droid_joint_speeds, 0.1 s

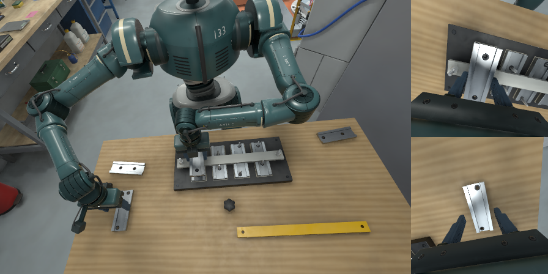R joints 63 65 -71 96 -102 85 37, 454 -370 954, 0 0 -100, -12 -99 0, 64. L joints 81 2 -95 100 80 -87 93, 330 -77 976, 0 0 -100, 10 99 0, 51. Torso joints 481. Base. Camera 679 -38 1601, -57 1 -82, 15 98 -9

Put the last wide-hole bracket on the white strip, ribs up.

[-0.05, -0.05, -0.02, -0.08, -0.01, -0.03, 0.01, 0.41, 0.00, 0.01, 0.00, -0.01, -0.01, 0.01, -0.02, 0.63, -0.001, 0.000, 0.000, 0.00]
